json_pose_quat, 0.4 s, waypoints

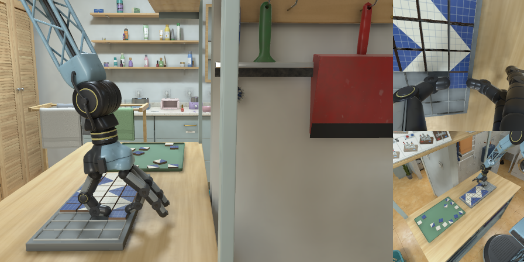R 779 -116 28, 13 2 -99, 98 12 13, 32, tips 0 -29 158, 30 109 169, 0 26 161, -30 110 168. Camera 1041 -839 364, -10 98 -18, 99 10 0
{"arm": {"position": [0.779, -0.116, 0.028], "rotation": [0.043, 0.662, 0.746, 0.049], "gripper": 0.032, "thumb": [0.000, -0.029, 0.158], "index": [0.030, 0.109, 0.169], "middle": [0.000, 0.026, 0.161], "ring": [-0.030, 0.110, 0.168]}}

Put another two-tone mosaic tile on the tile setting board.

{"arm": {"position": [0.779, -0.116, 0.032], "rotation": [0.041, 0.663, 0.746, 0.047], "gripper": 0.038, "thumb": [0.000, -0.031, 0.158], "index": [0.030, 0.117, 0.163], "middle": [0.000, 0.029, 0.161], "ring": [-0.030, 0.116, 0.164]}}
